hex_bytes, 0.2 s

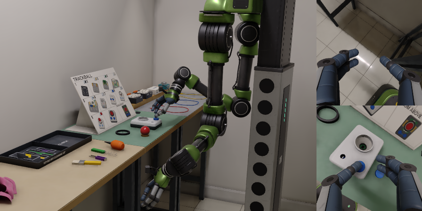R 1 507 2073, -65 76 9, -21 -29 93, 31, tips 0 -25 146, 12 22 146, -12 24 147. L -35 720 1484, -56 82 -11, -20 0 98, 44, tips 0 31 145, 12 -30 147, -12 -30 146. Base. Camera 1379, 1 22 98, 100 -2 0

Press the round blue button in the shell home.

7D27EC83C7E87FE7E9C2C800800800800800800800800800800800800800800800A5D800800800800800800800800800800800800
